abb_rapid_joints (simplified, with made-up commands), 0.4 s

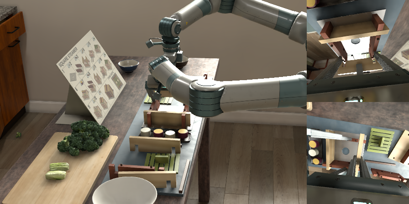R joints 109 19 -106 85 -72 82 62, 654 -67 112, 0 0 -100, 0 -100 0, 12. L joints 94 29 -96 90 116 -53 -38, 655 -17 89, 0 -63 -78, 100 0 0, 126. Torso joints 621. Base. Camera 303 1793 976, 20 -88 -44, -98 -20 -5
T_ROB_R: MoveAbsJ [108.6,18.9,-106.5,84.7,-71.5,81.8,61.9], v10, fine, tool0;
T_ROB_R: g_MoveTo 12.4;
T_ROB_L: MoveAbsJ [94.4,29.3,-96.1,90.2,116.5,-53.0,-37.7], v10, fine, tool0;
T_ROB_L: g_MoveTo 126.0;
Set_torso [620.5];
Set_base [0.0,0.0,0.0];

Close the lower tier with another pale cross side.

T_ROB_R: MoveAbsJ [106.9,18.8,-107.7,85.0,-72.7,79.9,62.1], v60, fine, tool0;
T_ROB_R: g_MoveTo 0.5;
T_ROB_L: MoveAbsJ [93.9,28.8,-97.1,90.1,115.3,-52.6,-37.3], v30, fine, tool0;
T_ROB_L: g_MoveTo 126.3;
Set_torso [618.6];
Set_base [0.0,-0.1,0.0];
